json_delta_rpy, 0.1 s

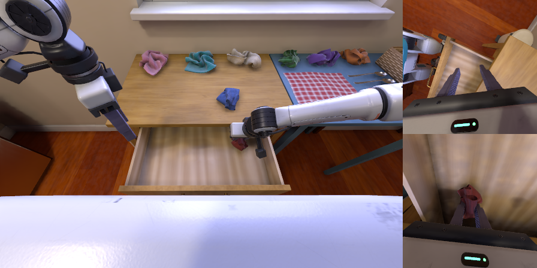R 456 -168 731, 34 0 -94, 0 100 0, 27. L 366 214 945, -3 -1 -100, 83 56 -3, 61. Base. Head 0 58. Camera 139 0 1272, 53 0 -85, 0 -100 0

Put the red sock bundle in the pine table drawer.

{"right": {"position": {"x": 0.0, "y": 0.0, "z": -2.0}}}
